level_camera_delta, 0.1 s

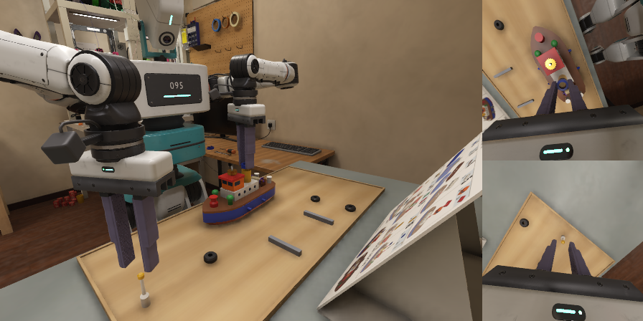R -164 243 304, 0 100 0, -97 0 24, 32. L 9 204 656, 0 100 0, -48 0 88, 28. Base. Camera 1161, -1 29 96, 100 3 0

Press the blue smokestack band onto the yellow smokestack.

R500500500 L500515500500500500490 B500500500
